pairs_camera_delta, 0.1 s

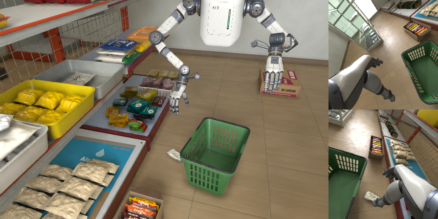R 104 -6 1398, 22 89 39, -68 43 -59, 83, tips 15 -3 125, 21 96 126, 4 96 125, -13 96 121, -28 96 107. L 503 -123 1177, 2 85 53, 29 -51 81, 96, tips 15 12 123, 21 -106 124, 4 -106 125, -13 -107 122, -28 -104 102. Camera 1118, -2 -85 -53

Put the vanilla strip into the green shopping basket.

R: position x=-26 y=-10 z=+15 rotation rx=-1.7 ry=+0.2 rz=+1.7 grip=+1 thumb thumb_x=+0 thumb_y=+0 thumb_z=+0 index index_x=+0 index_y=+0 index_z=+0 middle middle_x=+0 middle_y=+0 middle_z=+0 ring ring_x=+0 ring_y=+0 ring_z=+0 little little_x=+0 little_y=+1 little_z=+0 | L: position x=+0 y=+0 z=+1
